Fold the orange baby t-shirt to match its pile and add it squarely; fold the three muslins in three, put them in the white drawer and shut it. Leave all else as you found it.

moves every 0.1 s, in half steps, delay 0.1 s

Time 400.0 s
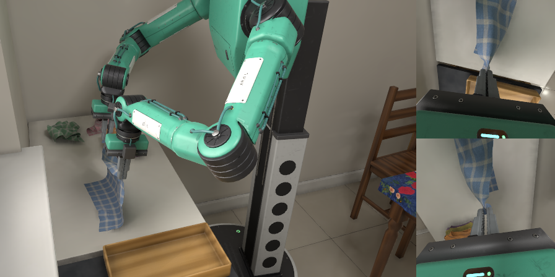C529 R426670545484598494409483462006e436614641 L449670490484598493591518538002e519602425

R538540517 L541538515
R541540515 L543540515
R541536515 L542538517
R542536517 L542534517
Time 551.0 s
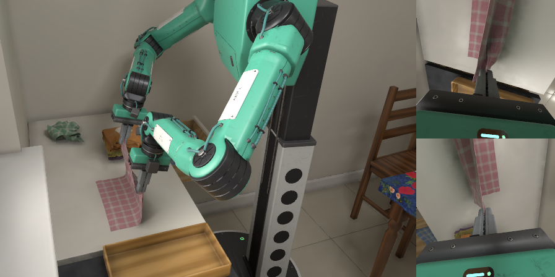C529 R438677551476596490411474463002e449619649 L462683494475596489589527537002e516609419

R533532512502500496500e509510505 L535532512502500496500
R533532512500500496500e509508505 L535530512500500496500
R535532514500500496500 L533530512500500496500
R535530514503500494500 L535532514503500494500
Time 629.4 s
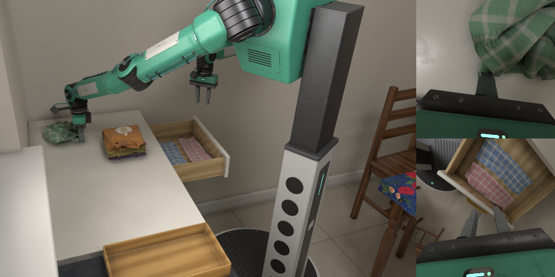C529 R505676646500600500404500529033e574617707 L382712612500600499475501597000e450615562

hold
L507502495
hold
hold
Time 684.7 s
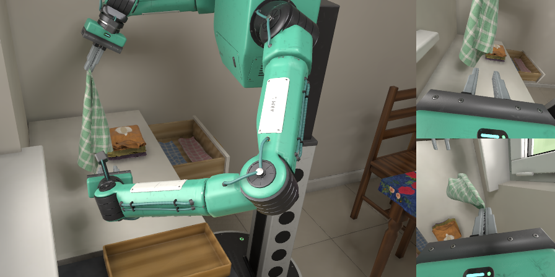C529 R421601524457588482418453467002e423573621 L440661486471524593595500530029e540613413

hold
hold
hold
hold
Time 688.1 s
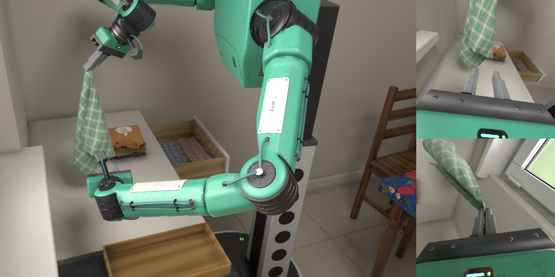C529 R420601524432573494462457418002e422559612 L440660486471524593596500530029e540613413

R502496502516482516500
R502496502516482514500
R502498502516482514500
R502496502518482516500
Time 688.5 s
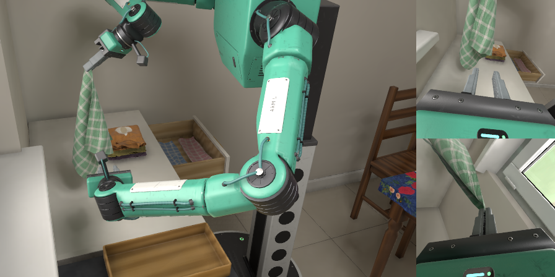C529 R420601524425566493478465409002e422554610 L440660486471524593596500530029e540613413

R502496500518482516500
R502496500516484514500
R502498502509490507500
R502498504504496502500
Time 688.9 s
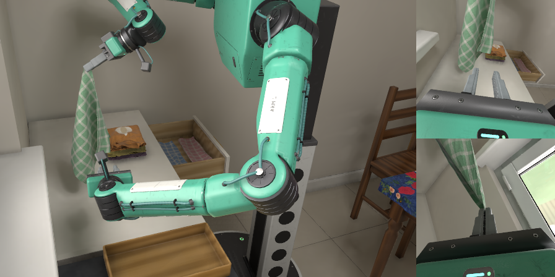C529 R420600523419558491493476403002e423550608 L440660486471524593596500530029e540613413

hold
hold
hold
hold
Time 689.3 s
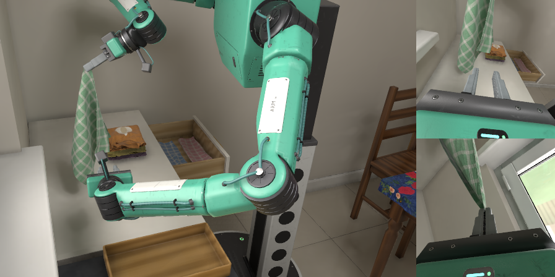C529 R420600523419557491495477403002e423549608 L440660487471524593596500530029e540613413

hold
hold
hold
hold
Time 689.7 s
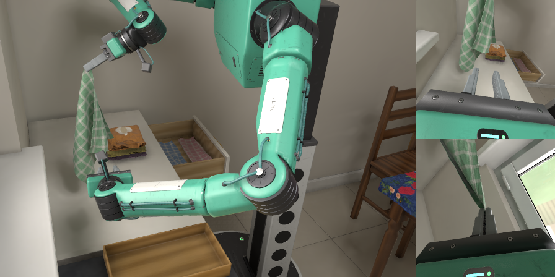C529 R420600523419557491495477403002e423549608 L440660486471524593596500530029e540613413

hold
hold
hold
R502498502
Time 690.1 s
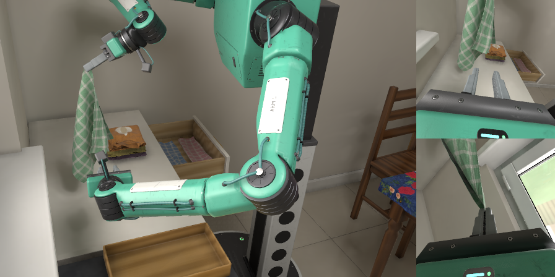C529 R420600523419557491495477403002e423549608 L440660487471524593596500530029e540613413

hold
hold
hold
hold
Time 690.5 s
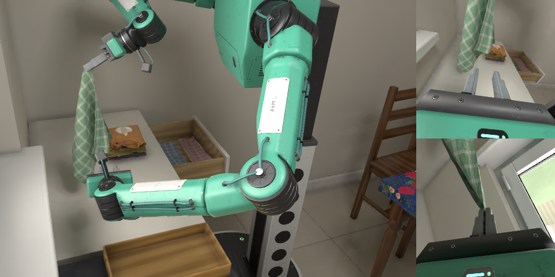C529 R420600523419557491495477403002e423549608 L440660486471524593596500530029e540613413

hold
hold
hold
hold
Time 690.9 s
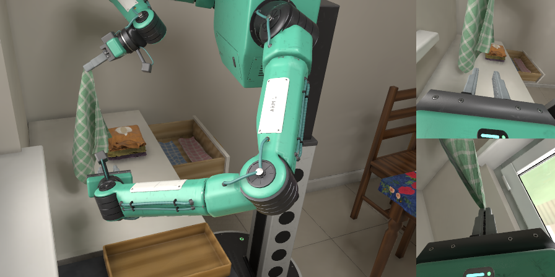C529 R420600523419557491495477403002e423549608 L440660486471524593596500530029e540613413

hold
hold
hold
R502498502500492500500 L501498506
R502498502500482500500 L499498508502502500500
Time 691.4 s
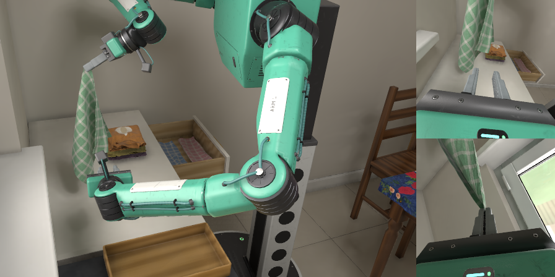C529 R420600523419557491495477403002e423549608 L440660486471524593596500530029e540613413

R500498502500478500500 L499498510504504500500
R500498502500478500500 L499498510
R500498502500478500500 L499498508504502500500
R502498500500478500500 L499498508504502502500e494518513
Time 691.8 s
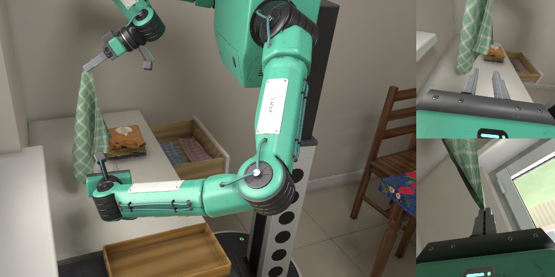C529 R419600523421558480508477403002e423548614 L439660488473522594596499528029e539614414

R502500500500478500500 L499498510504504502500e494522517
R502500500498478500500 L499498510e494520515
R502498502498478500500 L497498508504502500500
R502498502500478500500 L499500510504504500500
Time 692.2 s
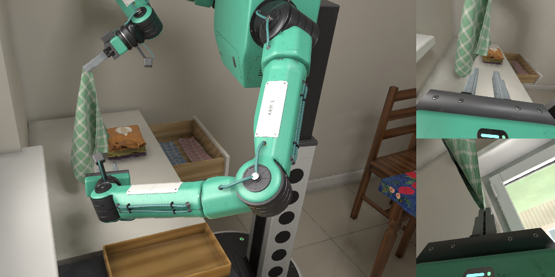C529 R419600522425557467524477406002e423547622 L439660489475519595597500526029e538617417

R502498500500478500500 L499498508
R502498502500478500500e506492533 L499498508504502502500
R502498502500478500500 L499498508504502502500
R502498502500478500500 L501498510504504500500
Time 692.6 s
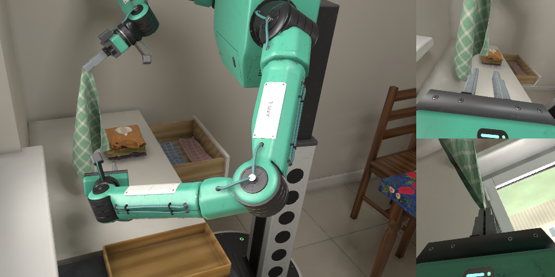C529 R419600522431557456538477410002e424546629 L438660490476517596597500524029e537619419

R502498502498478500500 L499498510
R502498502498478500500 L499498510504502500500
R502498502500478500500 L499498508504502502500
R504500500500478500500 L499498508504504502500
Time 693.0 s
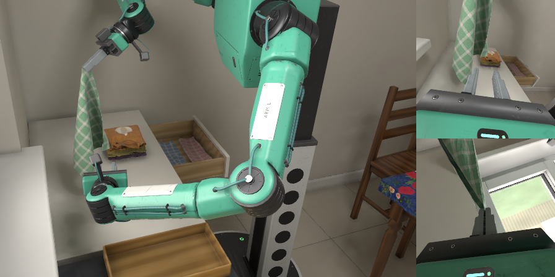C529 R419600522439557445552477418002e425546637 L437660492478514597598499522029e536621420

R504500500500478500500 L499498508
R504498502500480500500 L499498508504502500500
R502496502500488500500
hold
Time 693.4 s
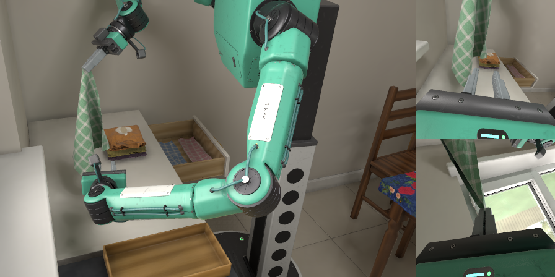C529 R419600522448557437564477426002e427545643 L437660493480511597598500520029e534622422

hold
hold
L502498502
hold
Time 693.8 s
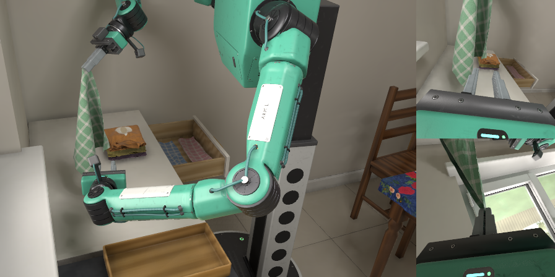C529 R419600522449557436565477428002e427545644 L437660493480511597598500520029e534622422

hold
hold
hold
hold
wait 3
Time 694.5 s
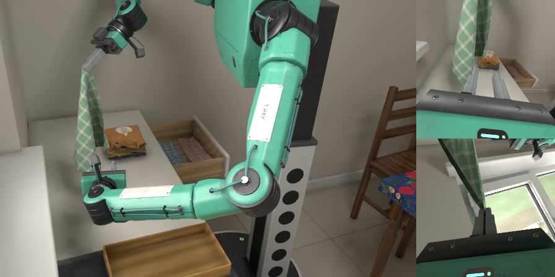C529 R419600522449557436565477428002e427545644 L437660494480511597598500520029e534622422

hold
hold
hold
hold
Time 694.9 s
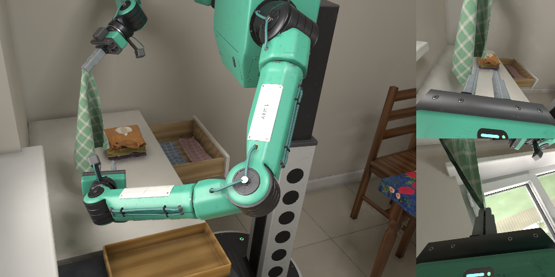C529 R419600522449557436565477428002e427545644 L437660494480511597598500520029e534622422

hold
hold
hold
hold
L494498517500502500500
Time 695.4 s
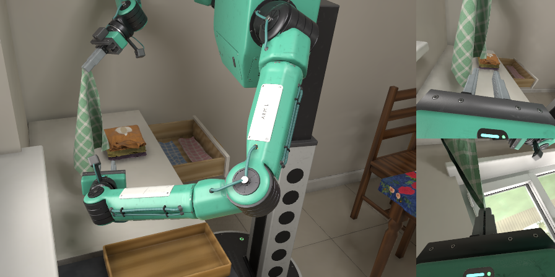C529 R419600522449557436565477428002e427545644 L437660494480511597598500520029e534622422

L484498532500504500497
L479498542500504500500
L479500540498504500500e466506518
L483500540498504502500e466506518
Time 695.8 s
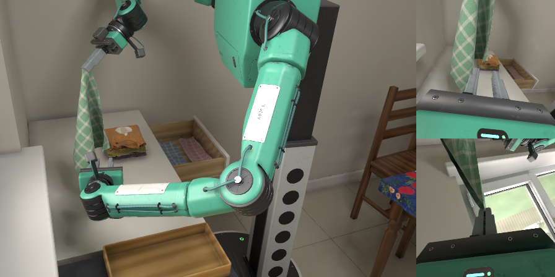C529 R419600522449557436565477428002e427545644 L434660499482510598598500518026e530624425

R504498502 L483498538e467506520
L487500539500502500500e475510521
L492500533e482510518
L496502534e486510515
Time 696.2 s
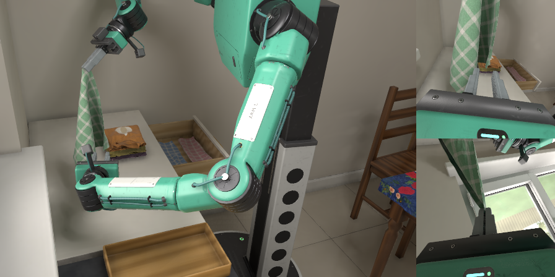C529 R419600522449557436565477428002e427545644 L430661507485511598599500515026e525625428

L498502532e486508515
L498502534e486508515
L498500534e486508516
L496500532e486508516
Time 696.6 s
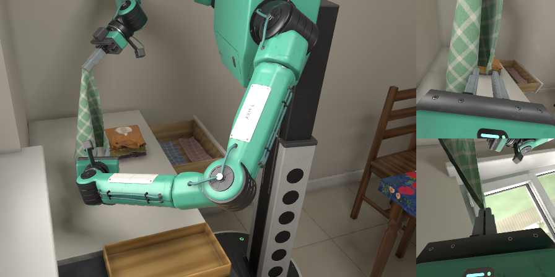C529 R419600522449557436565477428002e427545644 L429662513485511598599500515026e522627431

L497502530e486508515
L498502520e489506511
hold
hold
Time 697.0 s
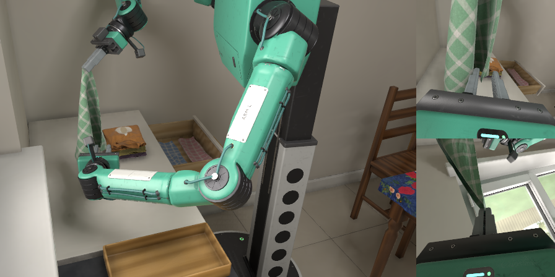C529 R419600522449557436565477428002e427545644 L428662519485511598599500515026e521629434

hold
hold
hold
L504498498
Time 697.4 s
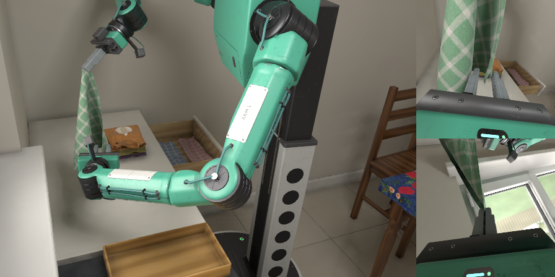C529 R419600522449557436565477428002e427545644 L428662519485511598599500515026e521629434

hold
L502498500
hold
hold
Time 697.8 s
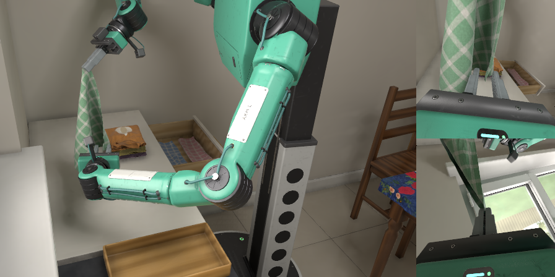C529 R419600522449557436565477428002e427545644 L428662519485511598599500515026e521628433

hold
hold
hold
hold
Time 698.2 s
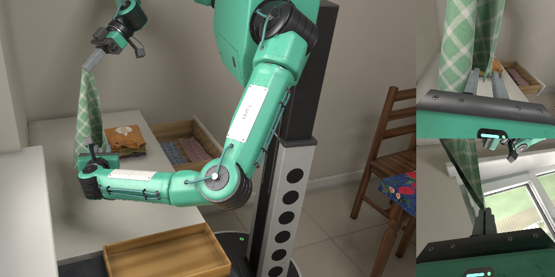C529 R419600522449557436565477428002e427545644 L428662519485511598599500515026e521629433

hold
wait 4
L502498500500500500493
hold
hold
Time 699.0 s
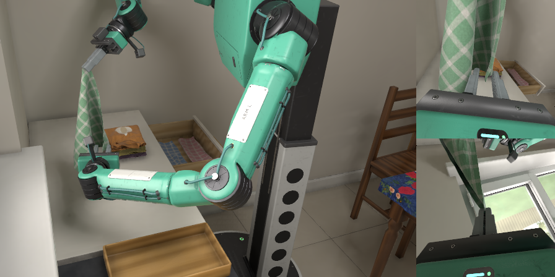C529 R419600522449557436565477428002e427545644 L428662519485511598599500515022e521629433

hold
L502498502500500500494
hold
L502498500500500500495
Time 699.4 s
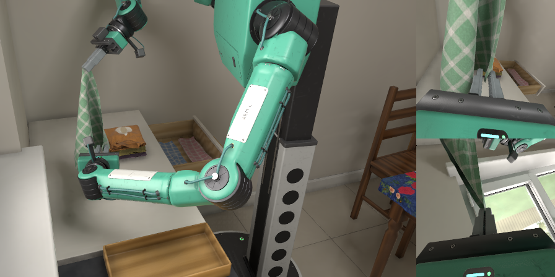C529 R419600522449557436565477428002e427545644 L428662519485511598599500515013e521629433

hold
L502500500500500500495
hold
L502498502
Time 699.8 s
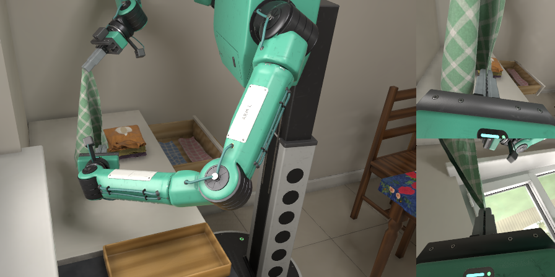C529 R419600522449557436565477428002e427545644 L428662519485511598599500515002e521629433

hold
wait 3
R499502506498508496500 L505496493492498501500
R497506510495518489500 L506492483484496500500
R497508510496524485500 L507490477480494498500
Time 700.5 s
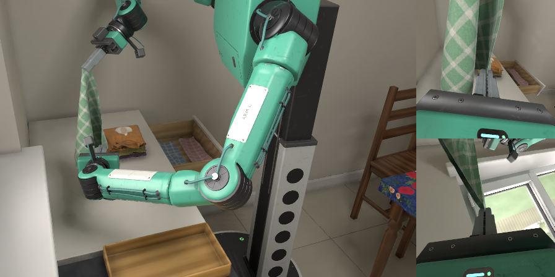C529 R419600522448558437563476426002e427545644 L428662518484513598599500516002e521628433

R497508510496524485500 L507492479480494498500
R497508512496522485500 L505492478480494498500
R497508512496522485500 L505490478480496498500
R497508512496524485500 L505490478478496497500e496458467
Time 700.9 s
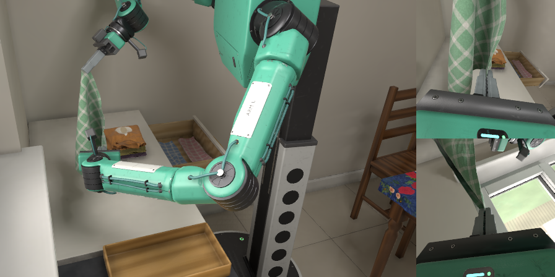C529 R418603524445562444547467418002e426548642 L429661513480527594598501520002e523621425

R499510512496524485500 L505492478478494497500e494456469
R499508512496522485500 L507492479480494498500e495458473
R497508512496522485500 L507492479480494498500
R496508514498524486500 L507490479480496498500
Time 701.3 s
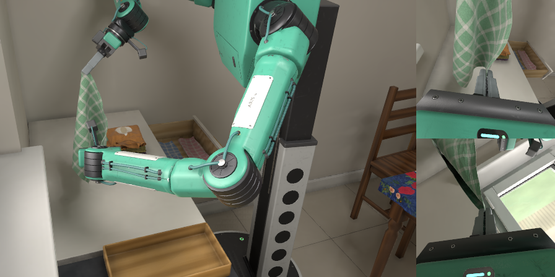C529 R417605526443566451529461413002e425550641 L430659509477541588597503524002e523612418

R496510514498524486500 L505490478480496498500
R494514513496524485500 L503490476478494497500
R492518513494526485500 L505488478474492497500
R492520515496526483500 L505486478474492497500
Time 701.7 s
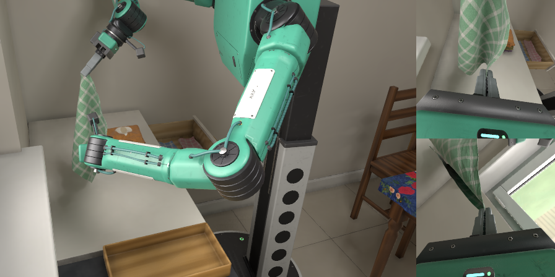C529 R416607529443571459509456411002e425552639 L430657504475554580596505527002e522604413

R492522515496526483500 L502486480474494497500
R492522513496526485500e498514496 L503488478474494497500
R492522513496526483500e498512496 L505488478474494497500e491480495
R492522515496526483500 L505486478474492497500e483458490
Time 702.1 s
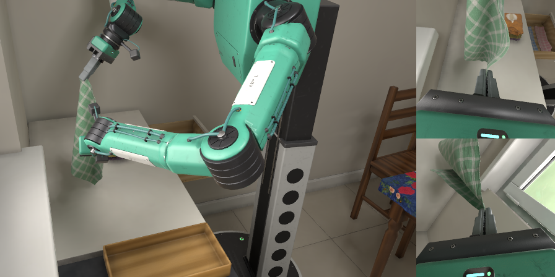C529 R414612531444576467487453413002e424556638 L431655499472569567595508531002e520594410

R492522515496526483500 L505486478474492497500e479454491
R492522515494526483500 L503484478474494497500
R492522513494524483500 L506488481474494495500
R492520513496524485500 L505486478474492497500
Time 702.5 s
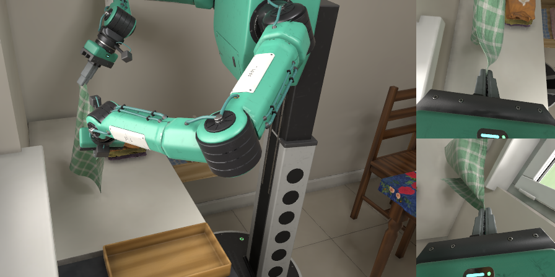C529 R411617534449582475465453419002e424559638 L431652494471580552593512534002e518587408

R492520513496526485500 L503486478474492497500
R495528511496526483500 L502486480474494497500
R493534509496526483500 L500488484474494497500
R493536509496524485500 L497490488474494497500
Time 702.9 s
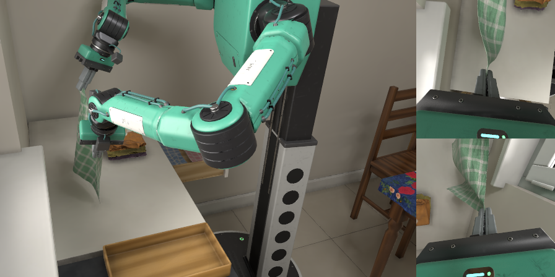C529 R410623536455587481445456429002e424564638 L432650489471589535592516536002e515582408

R493536509496524485500 L499490488474492497500
R493536509496526483500 L499488488474492497500
R495536507494526483500 L499486488474494497500
R495536507494524485500 L499486488472494497500
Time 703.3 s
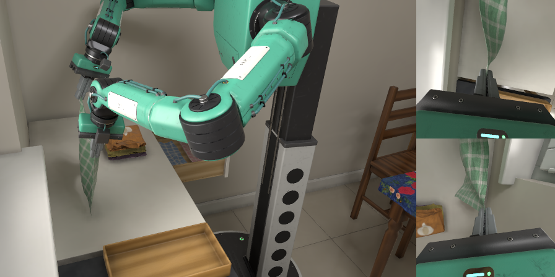C529 R408631538462592486429461442002e425569637 L431648486471594516590521537002e510580410

R493536507496524485500 L499488488472492497500
R493534507496524483500e502520496 L499488488474492497500
R495532507496524485500e502518496 L501488488476494497500
R497520506497516492500 L501490492484496498500
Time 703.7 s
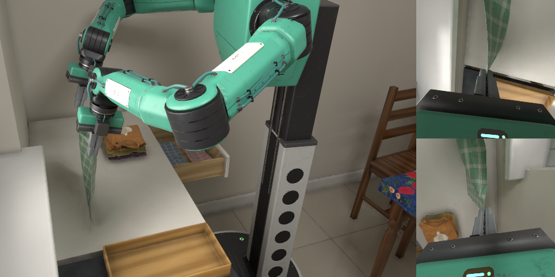C529 R406639539471595488415469457002e426575637 L430646483473596496589526537002e503577413

hold
hold
hold
hold
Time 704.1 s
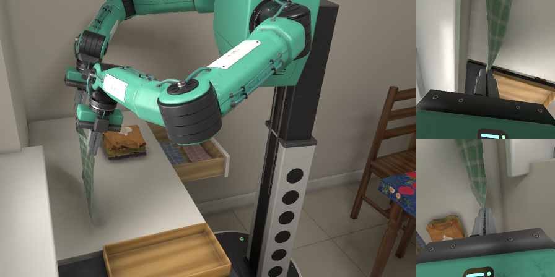C529 R405642540474596489411472463002e426576637 L430645482474596489589528537002e500576414

hold
R502498500
hold
R502498500
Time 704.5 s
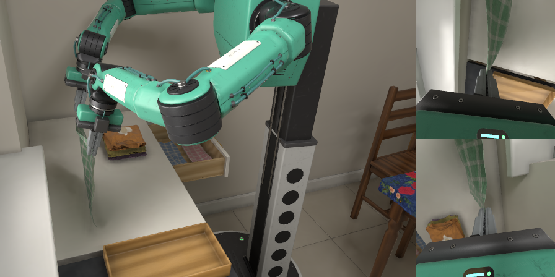C529 R405641539474596489411472463002e426576637 L430645482474596489589528537002e500576414

hold
hold
hold
hold
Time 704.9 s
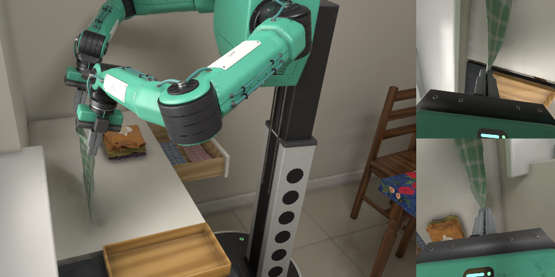C529 R405641539474596489411472463002e426576637 L430645482474596489589528537002e500576414

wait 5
R511510509500500498500 L511510507
R522522515 L523522511
R526528519 L527528513e502510500
R528528519 L529528513
R532532518 L531530514
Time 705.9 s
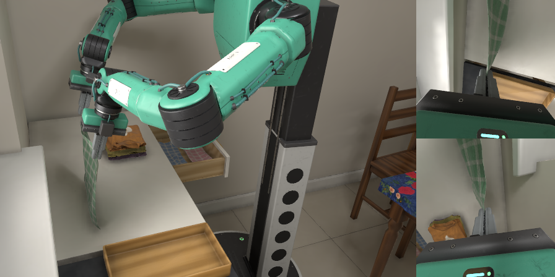C529 R408645541474596489411472463002e427578639 L434649483474596489589528537002e501578414

R539538515 L539536515
R543540515 L541538515
R541538515 L541538515
R539536515 L541538515
